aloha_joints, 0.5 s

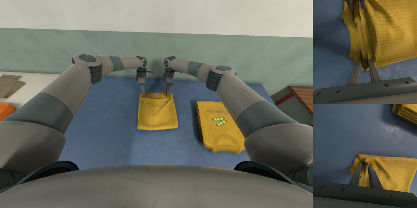R joints 73 10 -93 51 -90 85 -50, 683 -93 39, -24 0 -97, -97 0 24, 26. L joints 80 10 -112 52 107 -76 -50, 683 105 39, -24 0 -97, -97 -1 24, 25. Torso joints 800. Base. Head 0 56. Camera 129 0 713, 55 0 -83, 0 -100 0
[1.399, 0.183, -1.952, 0.907, 1.859, -1.321, -0.880, 0.20, 1.269, 0.182, -1.618, 0.882, -1.579, 1.486, -0.873, 0.20, 0.800, 0.000, 0.000, 0.000, 0.001, 0.978]

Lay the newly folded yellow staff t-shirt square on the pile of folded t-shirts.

[1.435, 0.205, -1.934, 0.924, 1.852, -1.340, -0.884, 0.28, 1.308, 0.203, -1.611, 0.911, -1.579, 1.501, -0.867, 0.28, 0.800, 0.000, 0.000, 0.000, 0.003, 0.978]
